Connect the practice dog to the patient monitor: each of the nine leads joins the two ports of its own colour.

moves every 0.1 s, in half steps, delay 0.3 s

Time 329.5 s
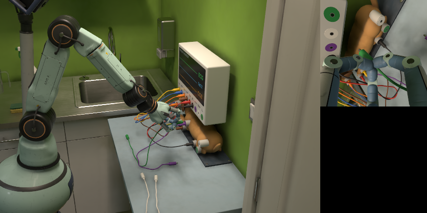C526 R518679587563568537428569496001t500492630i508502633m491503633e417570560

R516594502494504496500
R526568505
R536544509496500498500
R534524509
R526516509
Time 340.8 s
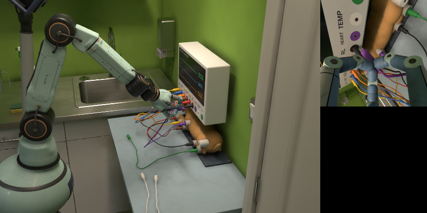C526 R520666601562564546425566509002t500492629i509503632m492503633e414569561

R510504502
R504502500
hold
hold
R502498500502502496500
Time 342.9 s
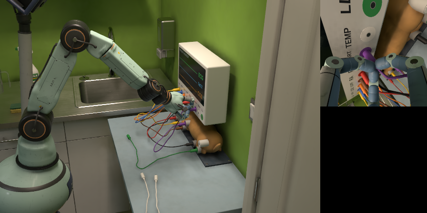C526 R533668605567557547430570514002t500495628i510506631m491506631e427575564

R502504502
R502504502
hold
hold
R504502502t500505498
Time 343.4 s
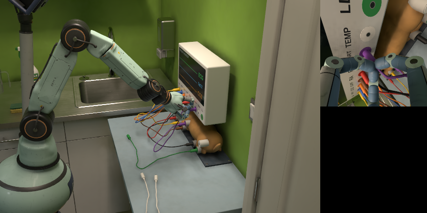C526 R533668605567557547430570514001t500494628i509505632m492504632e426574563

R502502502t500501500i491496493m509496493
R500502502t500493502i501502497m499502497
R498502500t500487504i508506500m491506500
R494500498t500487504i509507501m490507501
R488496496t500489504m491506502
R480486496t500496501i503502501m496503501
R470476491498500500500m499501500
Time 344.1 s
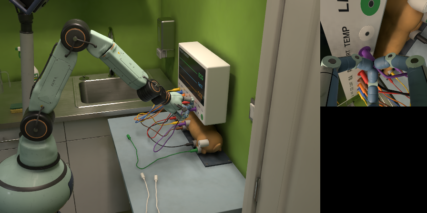C526 R532669605567557547430570514008t500488630i511505631m490505631e426574563

R462468479496494498500t500501499
R461468465494486498500
R463492443490474496500
R466522423484462496500
R468548409482452494500
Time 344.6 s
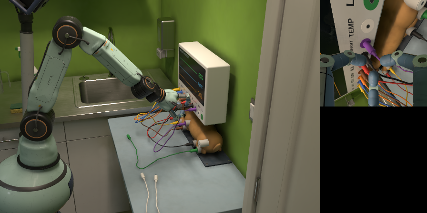C526 R526664602567557548431571512026t500478633i518510633m482510633e418571562

R468566401480448494500
R468572399480448494500
R470570399480448494500
R470570401480448494500
R470572401478446491500
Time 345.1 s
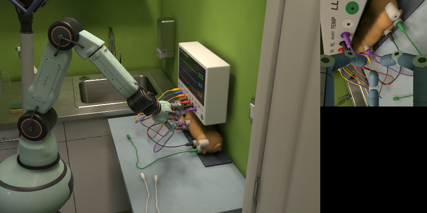C526 R516671581550561561437574477026t500479632i518510633m482510633e422572554

R470572401478448491500
R470570403480450494500
R472566407480450494500
R474562413480454494500
R479548436486466496500
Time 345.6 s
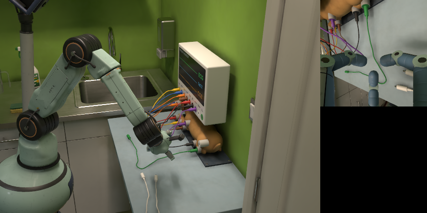C526 R506691553523571566465570438026t500479632i518510633m482510633e438583538

R487532458490476498500
R494514480
hold
hold
hold
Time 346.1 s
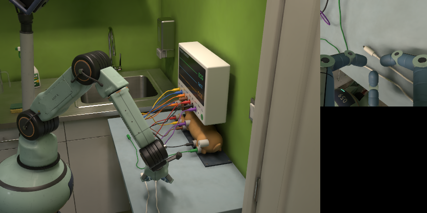C526 R500706533504579561495561421026t500479632i518510633m482510633e446593528

hold
R498502510500498500500
R495506522500494498500
R495512534500492498500
R493518540500492500500
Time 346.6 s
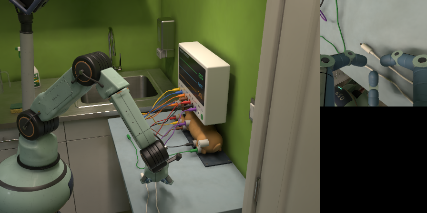C526 R499706532503580560495560420026t500479632i518510633m482510633e446593527

R493528536498494500500
R495536526500496500500
R498536514500498500500
R500532504t500505500i495497500m505497500
R500522500
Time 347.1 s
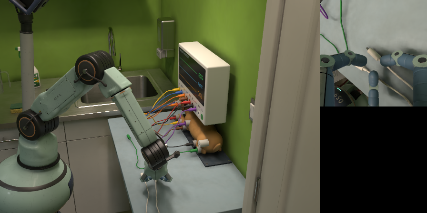C526 R498710541500580560501560420026t500479632i518510633m482510633e448594531

R500512500i495497500
R500508500t500504500i495497500m505498500
Ri495497500m505499500
Rt500504500i495498500m505499500
Rt500499500i497499500m506499500
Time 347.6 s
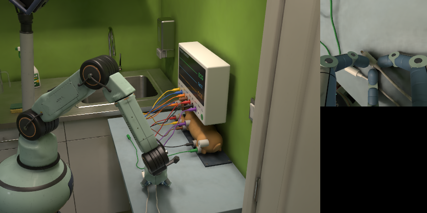C526 R497717543499580560502560420016t500484632i514508633m485507633e451598530

Rt500499500i498499499m502501500
R500504500t500502499i496497497m505500497
R502502500t500505498i495497496m506499496
R502498500t500504498
R500488500
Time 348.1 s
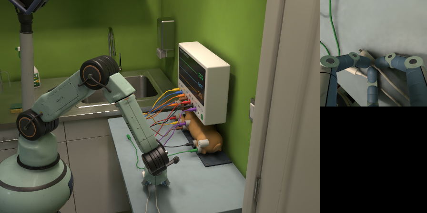C526 R497718543499580560501560420008t500485632i509505634m489504633e451598530

R500478500i495497496
R500468500t500500501i496499498m504500498
R500462500t500500501i496499498
R500470500
R500480500
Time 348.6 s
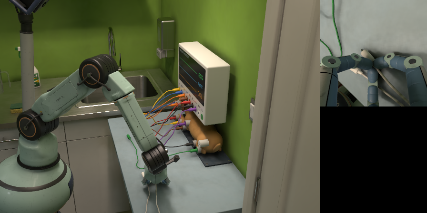C526 R497715542499580560502560420004t500489630i509503632m490504632e450596531

R500490500
hold
hold
hold
R500488500t500502499i493498495m506498496
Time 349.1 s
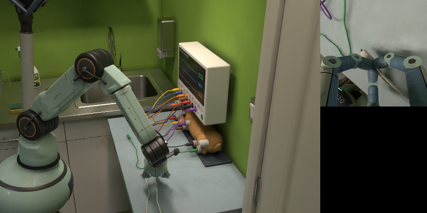C526 R497708543499580560502560420004t500490631i509503633m490504632e447592532

R502476504502504500500t500504498i490496493m509496494
R508464514506516500500t500504498i489496492m510496493
R513458526508530500500t500504498
R519460536512544498500t500503499i489496493
R525466547516554500500m510496493
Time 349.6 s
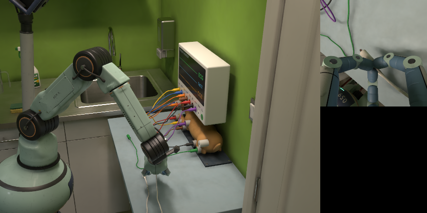C526 R498705543501579561499561421002t500492630i508503632m491503632e445591533

R529468551520558502500t500504499i488495492m511496493
R529468553520558502500t500504498
R531466557522560505500t500505497i487494490m513495491
R533464559522560505500t500506496i485493488m514494489
R535462561524558507500t500507496m515493489
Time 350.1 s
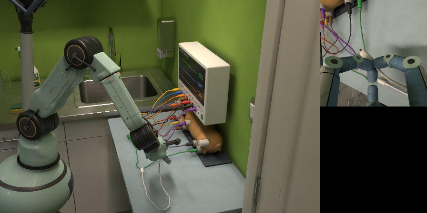C526 R505694555529571564465571438002t500492630i508503633m491503633e438583538

R537462561526556507500
R535468559526554509500
R533478557526550511500
R525510545522538513500
R519544528516524514500
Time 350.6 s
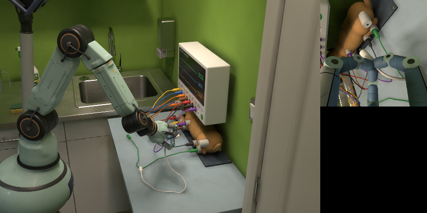C526 R515684571558560554437576482001t500493630i508503633m491503633e429576549

R522568517510512516500t500504498i487495491m511495492
R526572509504504514500
R532558509
R538536511500500502500t500505497i486494490m513495490
R532520509t500506497i486494489
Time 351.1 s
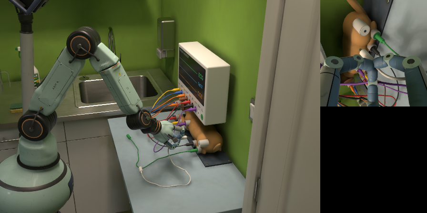C526 R522693580563562548426567511001t500493630i508503634m491503633e435579555

R522512505
R512504502t500506496m514494489
R504500500
hold
hold
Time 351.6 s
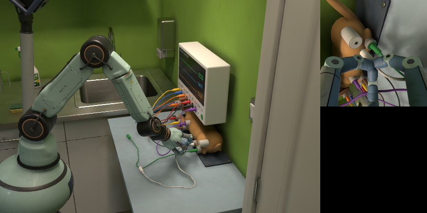C526 R530701582561563548425565511001t500493631i508503634m491503634e445587556

Rt500504497i487494490m512495491
hold
hold
R504498498498502504500
R508494494498504506500
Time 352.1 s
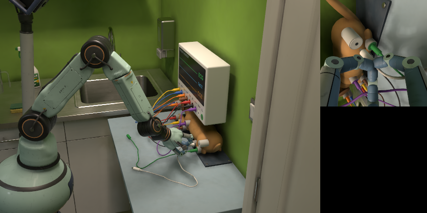C526 R530701582562563548425565511001t500493631i508503634m491503634e445587556

R512494496498504504500
R512498500498502504500
R510502506
R510502508
R510502506
